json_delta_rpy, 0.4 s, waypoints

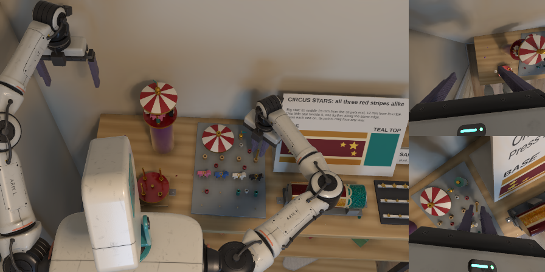R 523 -355 89, 0 0 -100, -64 -77 0, 22. L 560 215 398, 0 0 -100, 0 -100 0, 128. Base. Camera -253 -147 1483, 51 -1 -86, 2 -100 3

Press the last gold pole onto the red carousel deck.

{"right": {"position": {"x": 0.1, "y": 0.0, "z": -11.7}, "rotation": {"roll": 0.0, "pitch": -0.2, "yaw": 0.6}}, "left": {"position": {"x": -0.1, "y": 0.0, "z": 0.1}}, "base": {"forward": -0.2, "left": 0.1, "turn_left": 0.0}}
